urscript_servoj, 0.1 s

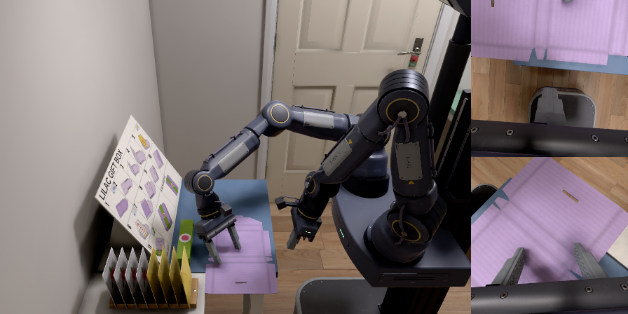R joints -14 81 29 44 -19 77 -101, 528 137 17, -36 35 -86, 71 71 0, 70. L joints -40 27 -24 137 -55 16 70, 346 130 42, 26 0 -97, 0 -100 0, 0. Torso joints 471. Base. Camera 530 928 880, -2 -83 -56, -100 2 1
servoj([-0.2401, 1.4150, 0.5000, 0.7606, -0.3265, 1.3466, -1.7544]) # right
rq_move(94) # right
servoj([-0.7065, 0.4720, -0.4120, 2.3925, -0.9520, 0.2833, 1.2190]) # left
rq_move(255) # left
set_torso([0.471])
set_base([0.000, 0.000, 0.0000])

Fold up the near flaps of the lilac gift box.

servoj([-0.2036, 1.3435, 0.4969, 0.9507, -0.3288, 1.2458, -1.7221]) # right
rq_move(93) # right
servoj([-0.7352, 0.5134, -0.4561, 2.3985, -0.9883, 0.2341, 1.2641]) # left
set_base([0.000, 0.000, 0.0003])
